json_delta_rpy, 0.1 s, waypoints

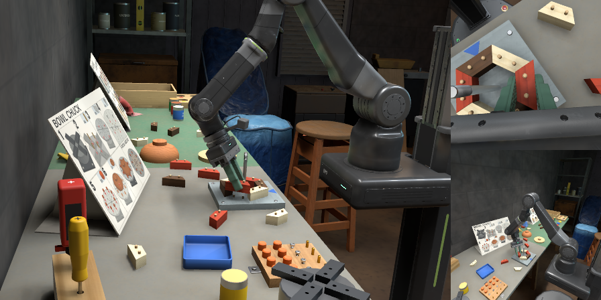R 465 41 60, -44 25 -86, 50 87 0, 25. Base. Camera 790 1278 527, -21 -94 -28, -98 21 5

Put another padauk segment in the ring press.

{"arm": {"position": {"x": -1.4, "y": -2.7, "z": -21.5}, "rotation": {"roll": 0.3, "pitch": -0.1, "yaw": 0.3}, "grip": 0.00}, "base": {"forward": -0.3, "left": -0.2, "turn_left": 0.0}}
